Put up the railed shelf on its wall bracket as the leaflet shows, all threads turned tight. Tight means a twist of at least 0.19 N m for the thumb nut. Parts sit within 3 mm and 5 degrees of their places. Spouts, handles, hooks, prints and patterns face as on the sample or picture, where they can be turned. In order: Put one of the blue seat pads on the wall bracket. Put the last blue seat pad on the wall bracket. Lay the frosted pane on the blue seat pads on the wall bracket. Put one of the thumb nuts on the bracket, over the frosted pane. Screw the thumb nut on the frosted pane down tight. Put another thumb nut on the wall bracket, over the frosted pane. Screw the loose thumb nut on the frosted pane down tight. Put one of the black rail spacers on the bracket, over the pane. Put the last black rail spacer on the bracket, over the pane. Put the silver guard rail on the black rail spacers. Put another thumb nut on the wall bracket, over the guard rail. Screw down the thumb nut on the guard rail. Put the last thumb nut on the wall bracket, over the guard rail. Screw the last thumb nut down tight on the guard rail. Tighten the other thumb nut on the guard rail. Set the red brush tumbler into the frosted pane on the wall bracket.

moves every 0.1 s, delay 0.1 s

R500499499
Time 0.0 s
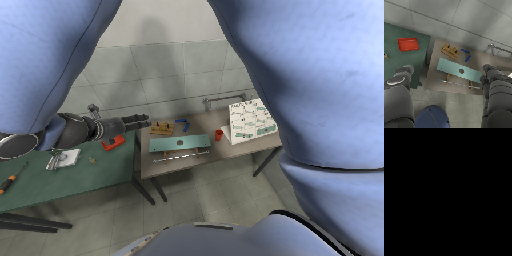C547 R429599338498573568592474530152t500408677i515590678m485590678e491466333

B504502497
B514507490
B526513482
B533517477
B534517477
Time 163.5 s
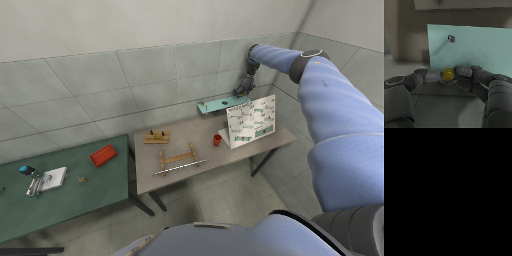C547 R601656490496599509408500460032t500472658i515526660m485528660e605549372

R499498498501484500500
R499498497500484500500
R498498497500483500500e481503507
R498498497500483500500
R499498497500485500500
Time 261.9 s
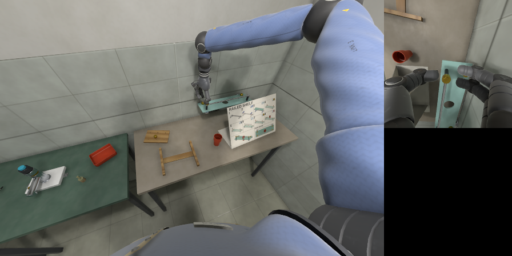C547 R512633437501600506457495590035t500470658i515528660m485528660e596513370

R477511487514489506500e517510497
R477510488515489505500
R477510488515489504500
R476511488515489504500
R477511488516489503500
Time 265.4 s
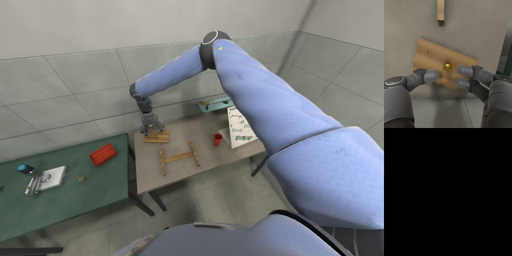C547 R427678401500600500404500472035t500470658i515528660m485528660e518536376

hold
hold
hold
R500500499
hold
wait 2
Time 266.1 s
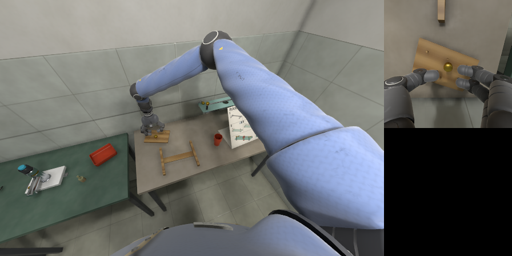C547 R427679401500600500404500472035t500470658i515528660m485528660e519536376

R499502499
R500506499
R501514500
R501520500500500499500
R500521499
R499517499e493513499
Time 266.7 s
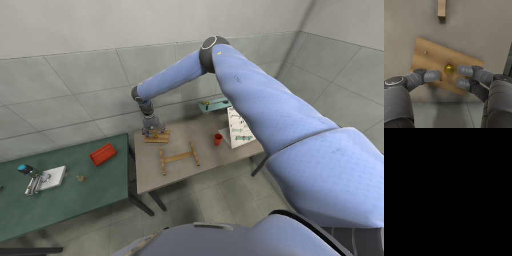C547 R427685402501600499404501472035t500470658i515528660m485528660e517541376

R500512500
R500508499
hold
hold
hold
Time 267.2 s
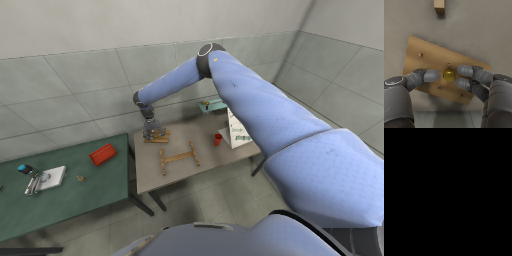C547 R427691402501600500404501472035t500470658i515528660m485528660e516545376

Rt500503501i500495500m500496500
Rt500504501m500495500
Rt500504500i500495500m500495500
Rt500504500i500495500m500495500
Ri500495500m500495500
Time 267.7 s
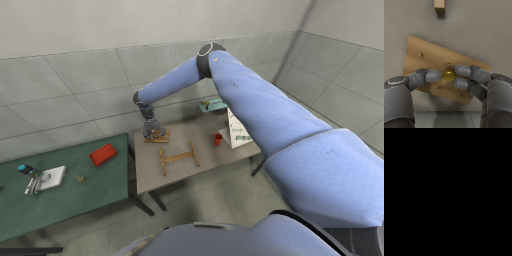C547 R427691402501600500404501472026t500475659i515523660m485523660e516545376

Rt500503500i500495500m500495500
Rt500503500i500495500m500495500
Rt500504500i500495500m500495500
Rt500501500i500495500m500495500
Rt500500499i500499499m500499499
Rt500502497i500498498m500499498
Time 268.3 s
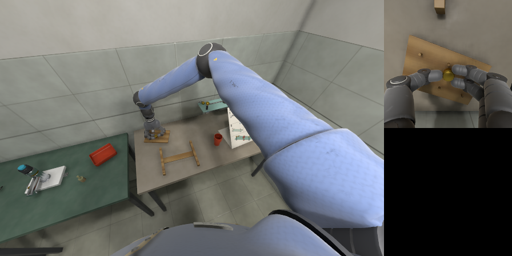C547 R427691402501600500404501472017t500477660i515516661m485517661e516545376

Rt500505497i500498498m500498498
Ri500497498
Rt500505499i500496499m500496499
hold
Rt500505498
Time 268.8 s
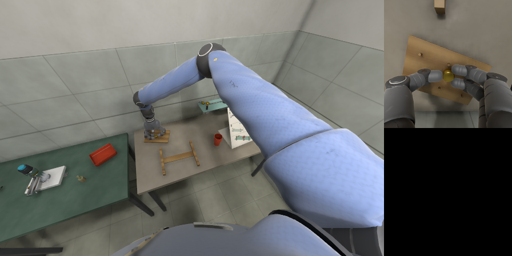C547 R427691402501600500404501472015t500478658i515516660m485517660e516545376

Ri500496498m500496498
hold
R501494499
R503488499
R507479500
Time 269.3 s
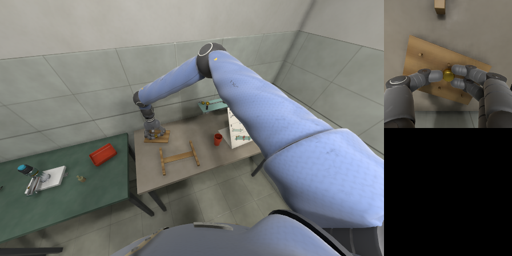C547 R428690402501600500404501472015t500479658i515516660m485516660e516544376

R514472501501500500500
R523466503503499501500e528473504
R531463504506499501500e535466503
R537464505509498501500e541465502
R541468505512498502500e543467500
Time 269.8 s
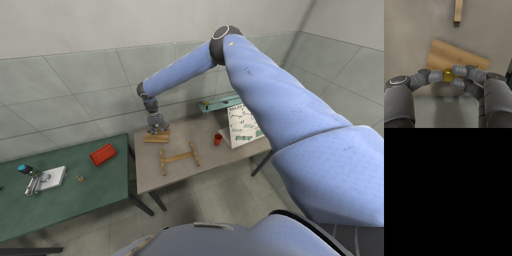C547 R440674404499600507404501471015t500479658i515516660m485516660e534527378

R543470506514497502500
R544473507515497502500
R545475508516497502500e551486498
R545477508516497501500e555497498
R546478509515497501500e552496495
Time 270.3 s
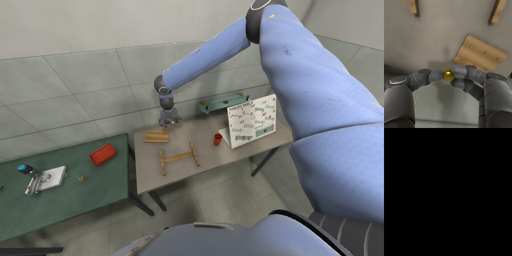C547 R464659410493594534406505466015t500479658i515516660m485516660e562515377

R547480510515498501500e548491492
R546481511516498501500e546491491
R546482511515497500500e547493489
R547483511514497500500e550496487
R548484512514498500500e553500485
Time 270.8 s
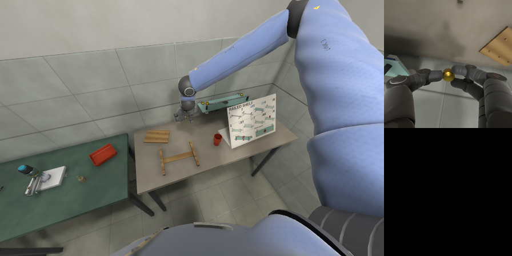C547 R489648417489580558408513464015t500479658i515516660m485516660e588509372

R548485513513498500500e555503483
R546486513510498500500e557505480
R546485515507498499500e560504475
R547486516504498498500e558503472
R546486516500498498500e553500470
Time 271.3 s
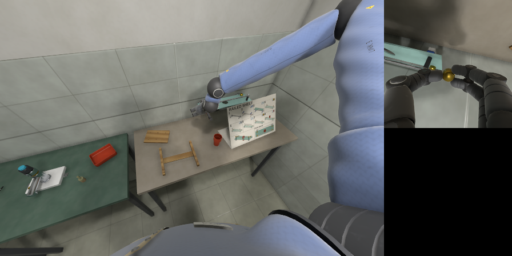C547 R513641426486569571409520464015t500479658i515516660m485516660e612510363

R546486517496498498500
R546486518493498497500e552513468
R546486519490497496500e552528470
R547488520488497496500e546536474
R548488521487498496500e534531480
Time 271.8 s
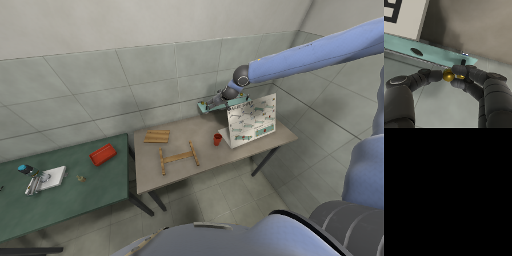C547 R539634436487576564412521458015t500479658i515516660m485516660e640514347

R547489521487498495500e518516488
R545488521486498495500e504499496
R544488522485498495500e495491502
R545489523485498495500e488490508
R546492524485497496500e482491514
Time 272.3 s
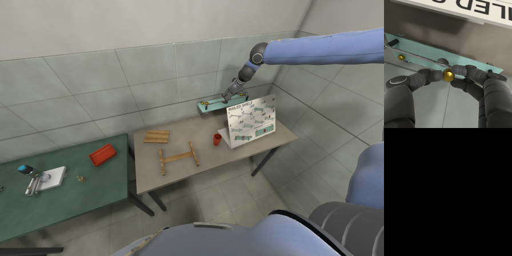C547 R565630448491590542416515448015t500479658i515516660m485516660e649520341

R546492526485497496500e475491520
R546493527485498495500e469500527
R545495526486498495500e464508532
R543497526487498496500
R540499525490498496500
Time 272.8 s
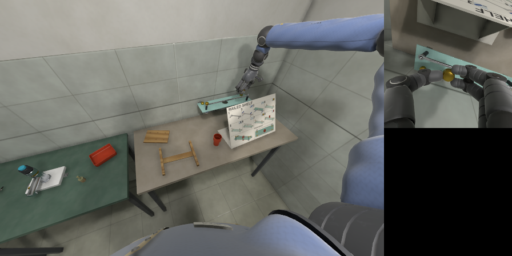C547 R593627463496599511420503440015t500479658i515516660m485516660e632518354

R532502521493499497500
R523505516496499497500
R513508508t500504499i500495497
R505508503500500498500
R501505499
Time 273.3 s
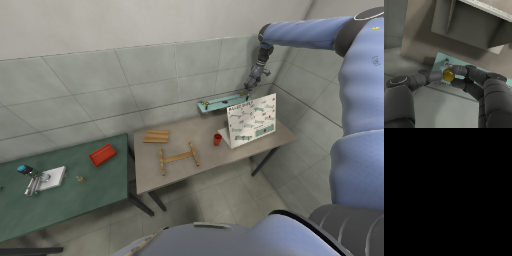C547 R607630472498600501421499438015t500479658i515516660m485516660e620521361

R499501499
hold
hold
hold
hold
